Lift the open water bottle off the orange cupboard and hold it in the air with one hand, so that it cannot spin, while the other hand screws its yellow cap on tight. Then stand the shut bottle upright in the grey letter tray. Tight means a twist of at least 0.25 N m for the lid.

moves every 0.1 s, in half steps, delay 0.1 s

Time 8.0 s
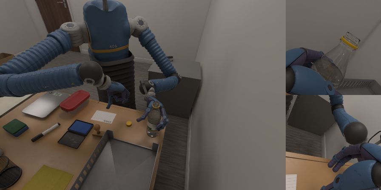C539 R468620380495600496579506561069t515500643i524583642m506583642r491531571e337590378 L510622351460521411409501541081t515509641i523413642m506413642r490412637e572657502

Li500505500m500505500r500505500
Li500505500m500505500r500505500
Li500505500m500505500r500505500
Li500505500m500505500r500505500
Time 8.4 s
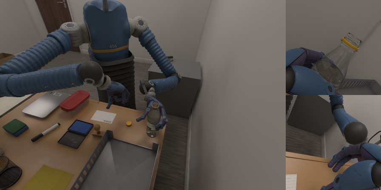C539 R468620380495600496579506561069t515500643i524583642m506583642r491531571e337590378 L510622351460521411409500541076t515510641i523420642m506419642r490418637e572657503

Li500505500m500505500r500505500
Li500505500m500505500r500505500
Li500505500m500505500r500505500
Li500505500m500505500r500505500
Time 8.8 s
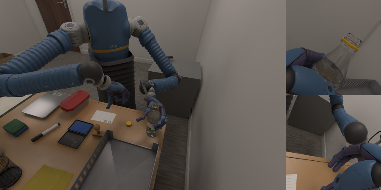C539 R468620380495600496579506561069t515500643i524583642m506583642r491531571e337590378 L510622351460521411409500541070t515510641i523426642m506425642r490425637e572657503

Li500505500m500505500r500505500
Li500505500m500505500r500505500
Li500499500m500505500r500499500
Lm500505500
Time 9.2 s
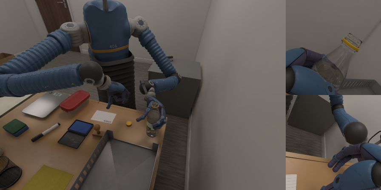C539 R468620380495600496579506561069t515500643i524583642m506583642r491531571e337590378 L510622351460521411409501541065t515511641i523431642m506433642r490429638e572657503

Lm500505500
Lm500505500
Lm500505500
Lm500505500
